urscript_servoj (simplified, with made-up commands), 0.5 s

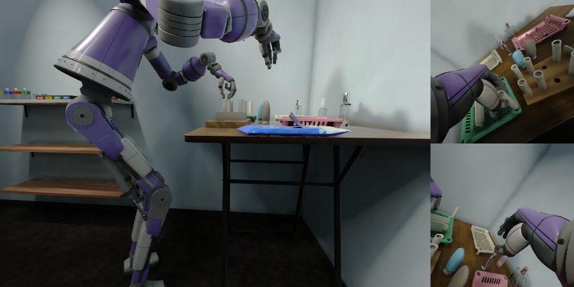R joints 27 51 3 122 65 -40 -8, 517 -232 1001, 50 29 -82, 71 41 58, 24, tips 15 27 125, 23 66 125, 6 67 126, -10 40 66. L joints 62 34 -49 120 36 -80 28, 467 49 889, -1 0 -100, -84 54 0, 14, tips 15 -33 124, 24 -61 126, 6 -63 125, -10 -43 55. Torso joints 435. Base. Camera -24 -887 806, 41 90 -16, 91 -41 0
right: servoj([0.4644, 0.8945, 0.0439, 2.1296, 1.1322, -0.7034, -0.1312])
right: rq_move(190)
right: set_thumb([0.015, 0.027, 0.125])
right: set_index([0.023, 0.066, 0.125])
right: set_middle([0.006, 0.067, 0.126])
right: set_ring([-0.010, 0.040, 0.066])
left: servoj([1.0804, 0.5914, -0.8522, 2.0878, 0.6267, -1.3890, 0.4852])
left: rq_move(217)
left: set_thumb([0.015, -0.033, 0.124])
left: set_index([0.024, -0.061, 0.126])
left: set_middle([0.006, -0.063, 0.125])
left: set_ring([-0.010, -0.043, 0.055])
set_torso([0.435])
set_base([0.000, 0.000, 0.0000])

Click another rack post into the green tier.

left: servoj([1.0523, 0.6249, -0.8303, 2.0912, 0.6405, -1.3340, 0.4702])
left: rq_move(255)
left: set_thumb([0.017, -0.051, 0.118])
left: set_index([0.021, -0.050, 0.122])
left: set_middle([0.006, -0.054, 0.122])
left: set_ring([-0.010, -0.042, 0.056])
set_base([0.000, 0.000, -0.0002])
